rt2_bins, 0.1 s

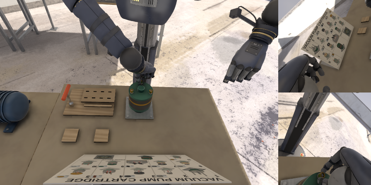R 359 64 1000, -3 0 -100, -93 35 3, 2, tips 15 34 125, 16 59 126, 6 44 74, -10 40 66, -21 39 59. L 418 371 1150, 1 -1 -100, -91 42 -1, 15, tips 17 -26 106, 17 -68 108, 7 -44 74, -10 -40 66, -21 -39 59. Base. Camera 865 143 1490, -65 -11 -75, -23 97 6

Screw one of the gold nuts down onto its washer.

0 128 128 128 128 128 90 255 128 133 126 129 123 126 128 128 127 128 128 127 128 128 126 128 128 128 128 128 128 215 128 128 128 128 128 128 128 128 128 128 128 128 128 128 128 128 128 128
